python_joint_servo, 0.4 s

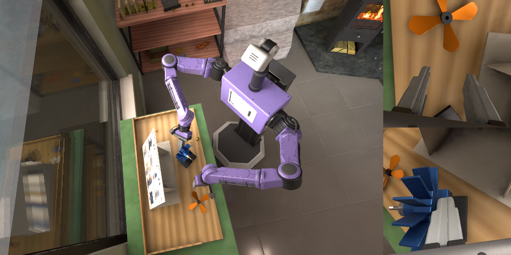R joints 104 52 73 125 42 57 59, 526 -76 143, 60 38 -70, 32 -92 -22, 0. L joints 122 37 52 100 83 62 97, 580 149 119, 33 -12 -94, 78 -52 34, 46. Torso joints 748. Base. Camera 633 308 1314, -19 -35 -92, -76 64 -9
right.servo_j([1.813, 0.912, 1.278, 2.180, 0.732, 0.991, 1.032])
right.gripper.move(0.000)
left.servo_j([2.125, 0.646, 0.912, 1.745, 1.456, 1.087, 1.692])
left.gripper.move(0.046)
torso.move(0.748)
base.move(0.000, 0.000, 0.000)

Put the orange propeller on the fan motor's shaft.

left.servo_j([2.095, 0.356, 0.689, 1.566, 1.181, 1.155, 1.520])
